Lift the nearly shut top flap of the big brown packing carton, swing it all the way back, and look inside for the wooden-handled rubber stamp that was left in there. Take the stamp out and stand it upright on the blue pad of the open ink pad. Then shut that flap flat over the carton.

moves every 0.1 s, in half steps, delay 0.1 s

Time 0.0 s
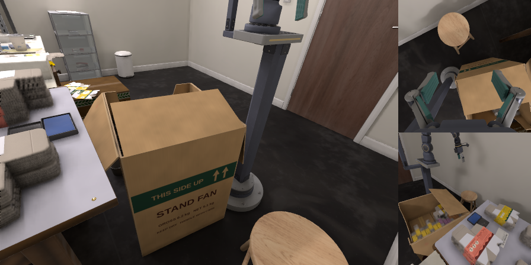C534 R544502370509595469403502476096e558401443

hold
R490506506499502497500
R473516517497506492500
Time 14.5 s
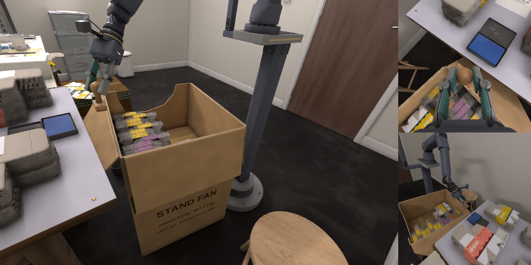C534 R428551377480577440404497528029e493454419

R419494447507506504500
R431498451505508503500
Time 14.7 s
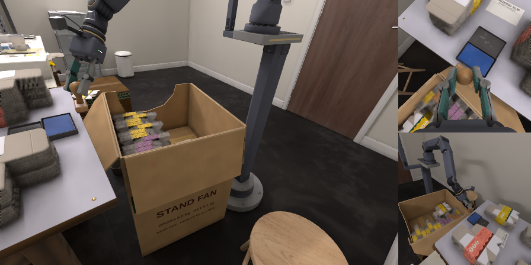C534 R417550369478579443405495530029e492466415

R446500461504506505500
R463502472503504504500
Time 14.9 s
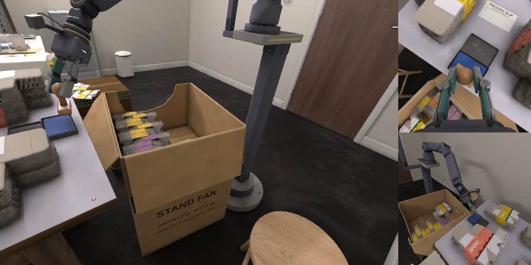C534 R412549366476580445405494532029e491471414

R481502485501504503500
hold
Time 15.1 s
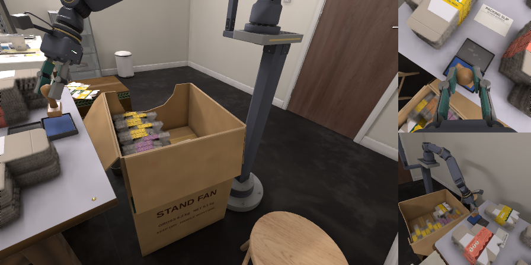C534 R408549363474580446406492533029e490478415

hold
hold
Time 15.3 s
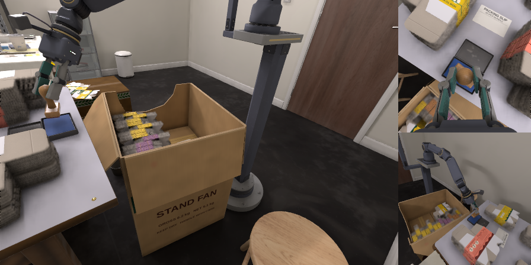C534 R408549363474580446406492534029e490479415

R500516500
R500530500501500498500
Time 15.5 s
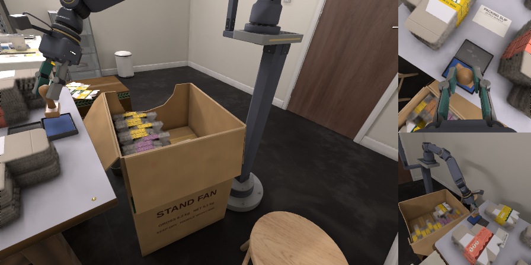C534 R408550363473580446406492534029e490479414

R500530500
R500526500
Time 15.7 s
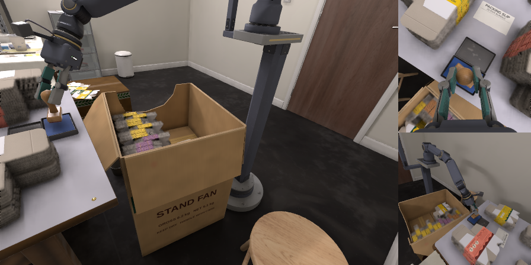C534 R408554363474581447406492534029e490483415

R501522498
R501518498
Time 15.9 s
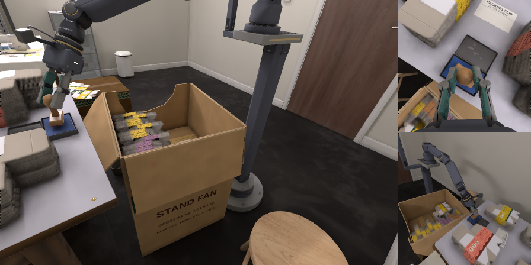C534 R408557363474581447406492534029e490487416

hold
hold
